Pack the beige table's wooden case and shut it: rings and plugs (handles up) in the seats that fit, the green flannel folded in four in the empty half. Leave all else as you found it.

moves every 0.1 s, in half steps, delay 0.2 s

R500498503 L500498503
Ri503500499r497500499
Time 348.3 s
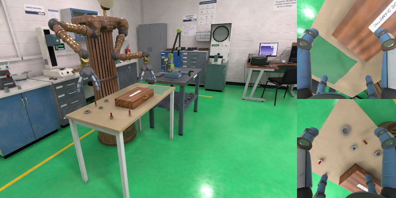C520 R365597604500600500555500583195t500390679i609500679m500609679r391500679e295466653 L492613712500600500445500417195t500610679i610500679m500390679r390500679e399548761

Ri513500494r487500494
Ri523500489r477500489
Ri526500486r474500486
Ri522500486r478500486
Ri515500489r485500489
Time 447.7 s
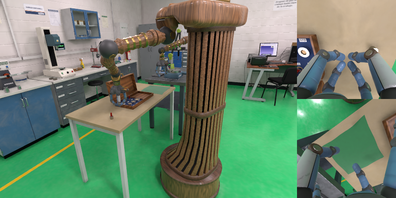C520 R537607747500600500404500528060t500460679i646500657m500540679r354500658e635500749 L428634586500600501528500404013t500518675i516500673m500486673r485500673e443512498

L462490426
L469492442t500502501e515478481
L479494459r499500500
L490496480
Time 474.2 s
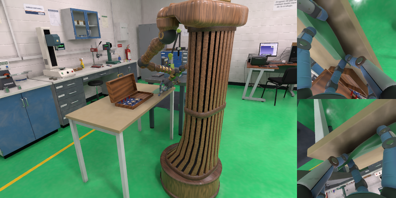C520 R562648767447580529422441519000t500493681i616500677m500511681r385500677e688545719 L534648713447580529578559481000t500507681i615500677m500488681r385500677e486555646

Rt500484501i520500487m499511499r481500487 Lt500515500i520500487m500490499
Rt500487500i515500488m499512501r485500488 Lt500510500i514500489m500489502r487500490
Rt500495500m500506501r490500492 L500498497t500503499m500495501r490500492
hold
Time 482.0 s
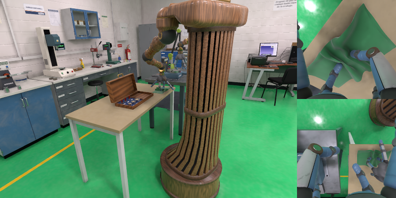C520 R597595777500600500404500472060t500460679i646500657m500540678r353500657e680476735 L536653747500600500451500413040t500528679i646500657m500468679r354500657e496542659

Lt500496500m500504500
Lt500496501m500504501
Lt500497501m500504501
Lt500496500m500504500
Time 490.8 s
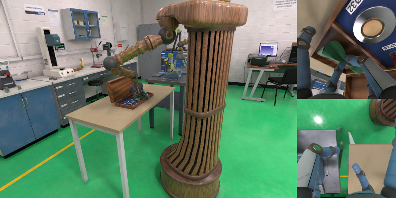C520 R597594777500600500404500472060t500460679i646500657m500540678r353500657e680476735 L469645677512587548452547426001t500508678i617500676m500487680r382500676e430541553

Lt500510502i514500489m500490502r486500489
Lt500503501m500495501r491500492
Li503500497m500499500
Li505500496
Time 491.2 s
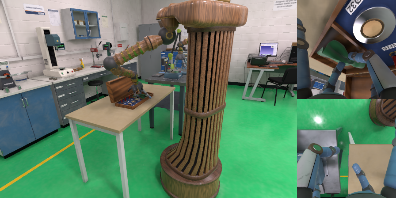C520 R597595777500600500404500472060t500460679i646500657m500540678r353500657e680477735 L469645677512587548452547426021t500521679i640500663m500480678r360500663e430541553

hold
Li503500497
Li504500496
Li504500496
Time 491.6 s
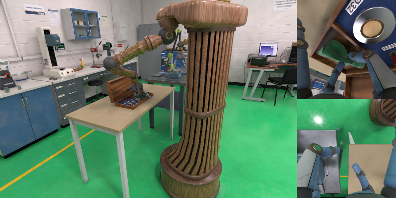C520 R597595777500600500404500472060t500460679i646500657m500540678r353500657e680476735 L469645677512587548452547426023t500521679i642500661m500479679r354500657e430541553

L500496494i503500497
L498478486
L495460477i503500497
L500456476491498502500i503500497
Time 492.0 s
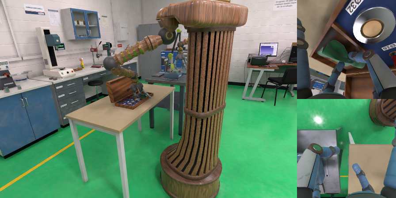C520 R597595777500600500404500472060t500460679i646500657m500540678r353500657e680476735 L469645677512587548452547426023t500521679i642500661m500479679r354500657e430541553

L509462481481498503500i503500497
L520476492471498504500
L524488500466498507500i503500497
L528496504463498510500
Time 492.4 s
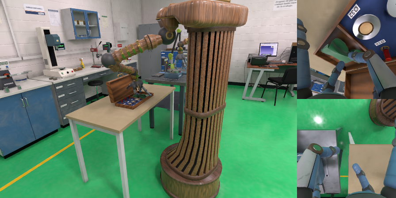C520 R597594776500600500404500472060t500460679i646500657m500540678r353500657e680476734 L469636672510590542452541423022t500521679i639500664m500479679r354500657e427534552

L528502504463498510500e501470626
L527510505464498508500i506500495
L525520504469498507500
L520536501480500505500
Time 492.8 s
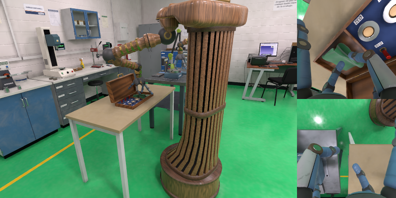C520 R597595777501600500404501472060t500460679i646500657m500540678r353500657e680476735 L474635672503598517452517414022t500521679i637500665m500479679r354500657e425527575

L511548501491500502500
L504550499i505500496
L504544499
L501524499i505500496
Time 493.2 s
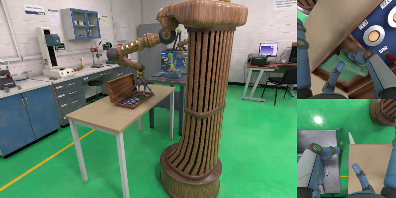C520 R597595777500600500404500472060t500460679i646500657m500540678r353500657e680476735 L478643673500600501452501412022t500521679i640500663m500479679r354500657e429529590

L501506499500500500500i503500497
hold
L500500497i502500498m500500501
Li504500496
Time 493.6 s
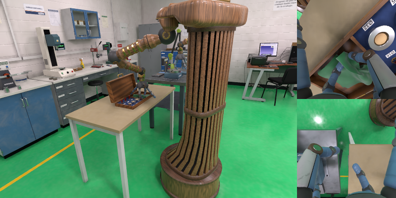C520 R597595777500600500404500472060t500460679i646500657m500540678r353500657e680476734 L479649673500600500452500412022t500521679i644500659m500479678r354500657e431533591

hold
hold
hold
L499500499
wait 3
R479494486500504500500t500505500m500495500 L499476496m499499500e495482507
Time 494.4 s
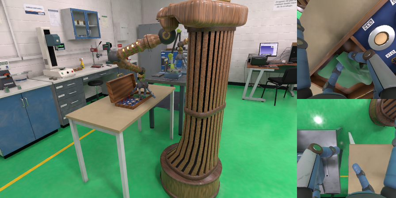C520 R597595777500600500404500472060t500460679i646500657m500540678r353500657e680476735 L479649673500600501452500412022t500521679i643500660m500480679r354500657e431533591

R454490477501508501500t500511500m500490500 L500448494e489464502
R431486466501512501500t500512500m500489500 L502420493m500499500e485454495
R416482458500514500500t500512500m500488500e439494528 L501404489e481446488
R409482453500516500500t500512500m500488500e431494528 L490402471m501500500e477440469
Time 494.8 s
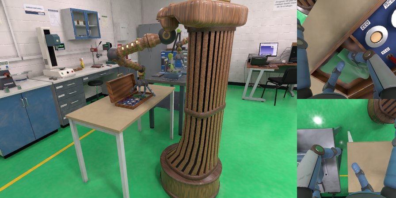C520 R590594774500600500403500476047t500468679i646500657m500534679r353500657e678476736 L479642672500600501452500412022t500521679i643500660m499479679r354500657e429529591

R406482453501516501500t500505500m500489500e429498526 L478412452e477442451
R406482453500516503500t500505500m500495500e428500525 L464440430e478452428
R406482453500516503500t500502499m500497499r501500501e424500523 L453466413e482462409
R406482453500516503500t500507497i498500503m500493496r504500504e420502522 L448484404e486468399
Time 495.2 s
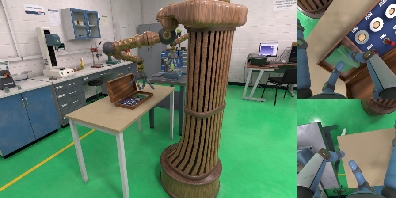C520 R570590764499600501401499489022t500479679i646500657m500521679r353500657e664474741 L476621665500600501452501412023t500521679i643500660m500479679r354500657e424516583

R406482453500516503500t500501500i501500500m500499500r501500500e417504519 L447490403e492470396
R406482453500516500500t500499501m500500501e414504516 L447490403e499468395
R407482455500516500500e412504513 L446490405e505466398
R409484456500516503500r497500497e413504509 L446490405e510464401
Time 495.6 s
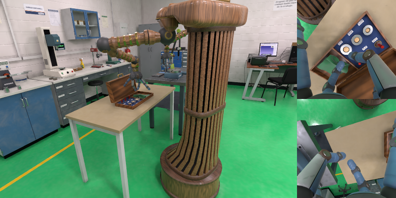C520 R548587754498600501400498502014t500483678i646500658m500517678r356500660e647473745 L464618644500600501452501412023t500521679i643500660m500479679r354500657e421508560

R410484455500516503500r497500497e415504504 L448490404e519464402
R409482453500516503500r497500497e412506502 L449490406e521462405
R409482453500516503500e411506497 L449490406t500502500m500498500e524462411
R409484456501516501500r494500494e410506493 L449490406t500508500m500492500e530462414
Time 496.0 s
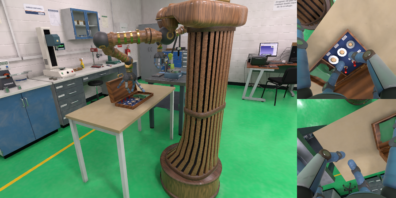C520 R527583744498600501401498515018t500481679i647500657m500519679r360500663e628472747 L452616623500600501452501412023t500521679i643500660m500479679r354500657e424500536

R409484456501516501500e409506489 L448490407t500513500m500487500e534462418
R409484456500516503500e411508486 L448492407t500511500e538462422
R411482456500516503500e413508482 L449492408e539464432
R411482456500516503500e412508477 L450490410
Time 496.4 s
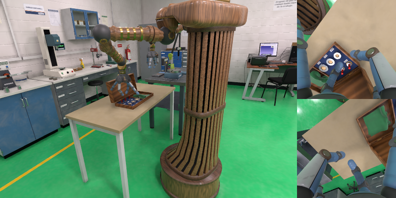C520 R506579734498600502404497528018t500481679i647500657m500519679r360500663e608473746 L440614602500600501452501412041t500531679i643500660m500470679r354500657e432491514

R411484456501516504500e411510473 L452490414
R410486455503514503500e411510468 L462492432
R410486455501512501500e408510462 L475494452
R412490453500512503500e413516461 L488496475
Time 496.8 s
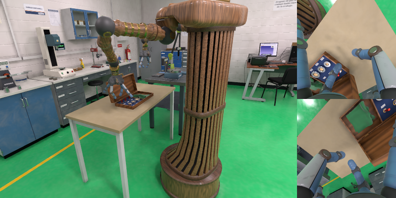C520 R485576724496600502408496540018t500481679i647500657m500519679r360500663e589474740 L428613582500600501452501412049t500534679i643500660m500466679r354500657e442482499

R412494451500508503500e413518455 L497498494
R413498449501506501500e409522448
R415498448e413524444
R413500446e414528438 L504498499
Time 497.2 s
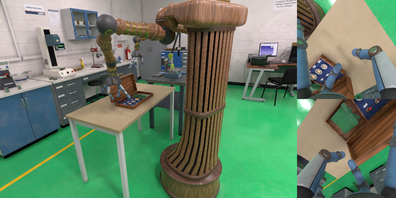C520 R464574713497600502412496547018t500481679i647500657m500519679r360500663e569476731 L425612578500600501452501412049t500534679i643500660m500466679r354500657e445480495

R415502445e415528431
R415502445
R415502445
R419504447e419538408
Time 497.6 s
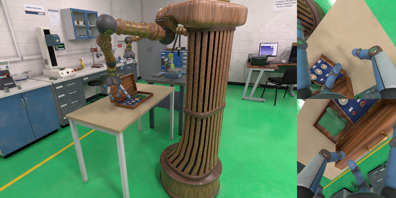C520 R444575701497600502412496548018t500481679i647500657m500519679r360500663e550481718 L425612578500600501452500412049t500534679i643500660m500466679r354500657e445480495

R423504451e425532400
R440502460
R459500473
R481500488
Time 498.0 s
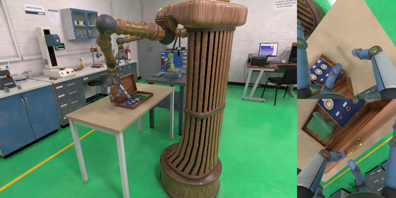C520 R425576690497600502412497548018t500481679i647500657m500519679r360500663e533489698 L425612578500600500452500412049t500534679i643500660m500466679r354500657e445480495

hold
hold
hold
hold
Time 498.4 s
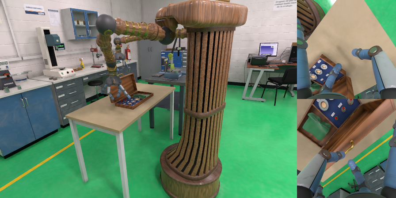C520 R421577687496600503412496548018t500481679i647500657m500519679r360500663e528492690 L426612578500600501452500412049t500534679i643500660m500466679r354500657e445480495

hold
R507498499 L504498499
hold
hold
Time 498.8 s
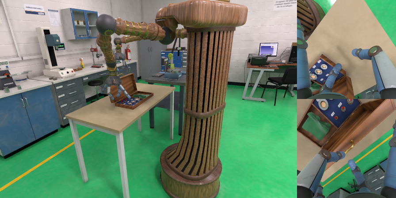C520 R421577687496600503412495547018t500481679i647500657m500519679r360500663e528492690 L426612578500600501452500412049t500534679i643500660m500466679r354500657e445480495

L504496502
hold
hold
R506514500
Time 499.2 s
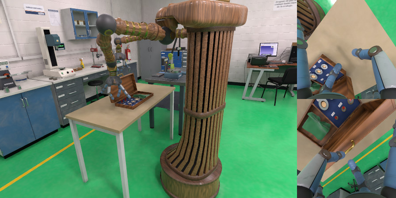C520 R421577687496600503412495547018t500481679i647500657m500519679r360500663e529491691 L426612578500600501452500412049t500534679i643500660m500466679r354500657e445480495

R506530500
R506542500t500503498i498500501m500495497r495500496
R503546500t500501500i499500500m500498500r494500495
R503540500t500503499i499500501m500496498r495500496
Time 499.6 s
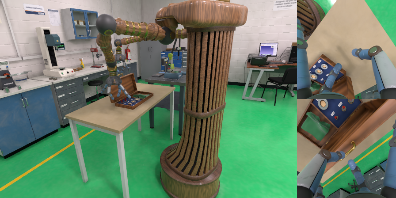C520 R421581687496600503412495547017t500481679i647500657m500519679r360500663e528494690 L426612578500600501452500412049t500534679i643500660m500466679r354500657e445480495

R504530499t500506497i496500504m500492496r501500500
R504514499t500500501i501500500m500501501r499500498
Rr498500498
Rt500496502m500505503
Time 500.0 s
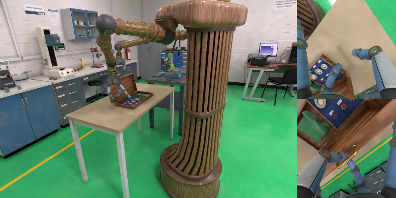C520 R421590688496600503412495548006t500487676i644500660m500512676r357500660e528500689 L426612578500600501452500412049t500534679i643500660m500466679r354500657e445480495

Rt500502500m500500501
Rt500505500m500496500
Rm500495500
Rt500505500m500495500
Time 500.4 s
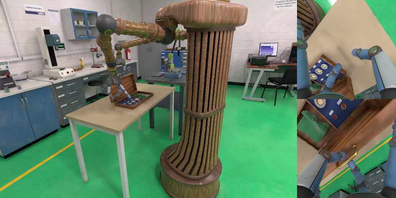C520 R421590688496600503412495548012t500485679i646500658m500516679r354500657e528500689 L426612578500600501452500412049t500534679i643500660m500466679r354500657e445480495

Rt500505500m500495500
Rt500505500m500495500
R507496499t500504500m500494500
R520494490503502506500t500503498i499500501m500496497r501500501e512482525
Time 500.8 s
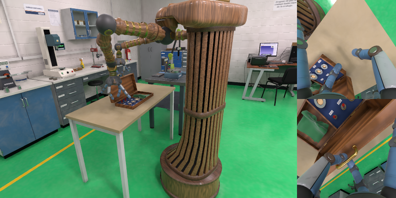C520 R421590688496600503412495547000t500491679i646500658m500511679r354500657e528500689 L426612578500600501452500412049t500534679i643500660m500466679r354500657e445480495

R538492479505502509500t500506495i496500503m500490493r507500506e527464551 Le497504503
R552490474504500510500t500509493i492500507m500484488e534464558
R559490470504498510500i492500506r508500506e539462554
R562490468505500512500t500508495i492500506m500486491r508500506e537460547
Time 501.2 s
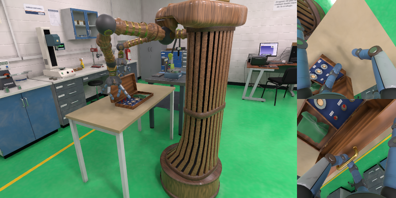C520 R426590685492599506413490548000t500494677i643500660m500508678r357500660e532495696 L426612578500600501452501412049t500534679i643500660m500466679r354500657e445480495

R570494464505500512500t500507496i492500506m500488493r508500506e535462541
R578498458506500513500i492500505r508500505e538460539
R584504456508500515500i492500505r508500505e534462531
R587512453508500515500i492500505r508500505e524472521
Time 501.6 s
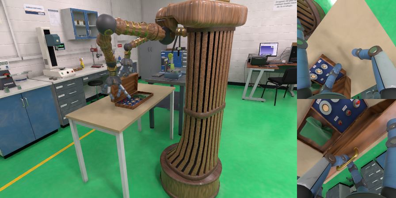C520 R440589677482598511414479547000t500496676i634500667m500506676r367500667e541485709 L426612578500600501452501412049t500534679i643500660m500466679r354500657e445480495

R586522454508500515500i492500505m499489493r508500505e518480514
R584528456506498516500t500508495i492500504r509500505e511492509
R580538457508498515500e504512507
R577546460509500516500e493526498
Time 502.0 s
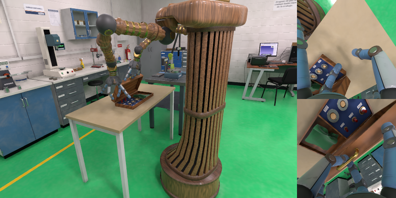C520 R457594668470594517418465545000t500495677i624500674m500505677r376500673e548477714 L426612578500600501452501412049t500534679i643500660m500466679r354500657e445480495

R574554460509500516500i496500502r504500501e487544495
R570560464509500516500e486564497
R564568466509500516500e483578494
R558574469509500516500e479588486
